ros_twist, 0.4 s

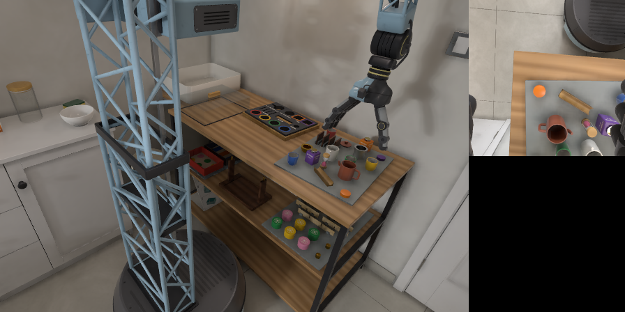R 449 -403 1066, -18 -1 -98, -2 100 0, 152, tips 0 -92 176, 30 90 178, 0 90 178, -30 90 178. Base. Camera -412 -721 1499, 59 59 -55, 73 -68 5

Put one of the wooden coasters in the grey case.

twist: {linear: {x: 0.157, y: 0.206, z: 0.000}, angular: {x: 0.01, y: 0.11, z: 0.02}}
gripper: {position: 0.152}
thumb: {thumb_x: 0.000, thumb_y: 0.000, thumb_z: 0.000}
index: {index_x: 0.000, index_y: 0.000, index_z: 0.000}
middle: {middle_x: 0.000, middle_y: 0.000, middle_z: 0.000}
ring: {ring_x: 0.000, ring_y: 0.000, ring_z: 0.000}
cmd_vel: {linear: {x: 0.000, y: 0.000}, angular: {z: 0.000}}
